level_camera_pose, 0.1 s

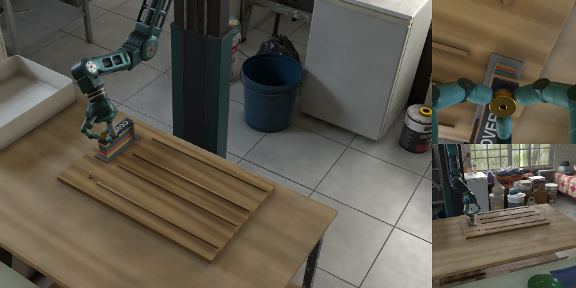R -334 1226 1500, 0 100 1, -69 -1 72, 28, tips 0 -23 136, 19 11 135, -19 11 135. Base. Camera 1326, 2 64 77, 100 -3 0
R417807625500600501431499572028t500500500i500500500m500500500 B500500500

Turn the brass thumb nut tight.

R416806625500600501404500527027t500502500i499500500
